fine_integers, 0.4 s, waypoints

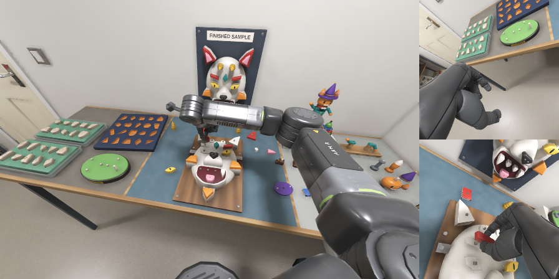R 554 -186 116, 0 -1 -100, 68 -73 1, 2, tips 15 34 125, 16 58 126, 7 45 62, -10 42 56, -22 42 51. L 273 420 224, 0 0 -100, -100 0 0, 24, tips 15 -20 124, 15 -74 125, 6 -44 74, -10 -40 66, -21 -39 59. Base. Camera 90 -28 549, 69 -27 -68, -35 -94 2
55442,-18632,11626,29177,11456,-50,211,1516,3428,12472,1602,5783,12555,668,4495,6227,-1048,4221,5606,-2210,4187,5099,27343,41963,22445,22209,-22203,24,2447,1487,-1950,12424,1519,-7430,12505,631,-4365,7433,-999,-4001,6605,-2142,-3910,5939,0,0,0

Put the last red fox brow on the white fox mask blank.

55408,-18650,8905,29114,11555,-73,0,1622,4544,12159,1711,4759,12249,662,4440,6285,-1069,4243,5593,-2169,4187,5084,27364,41952,22433,22214,-22215,28,2445,1460,-1949,12416,1561,-7412,12523,628,-4371,7499,-1005,-4002,6533,-2070,-3864,5948,3,2,1
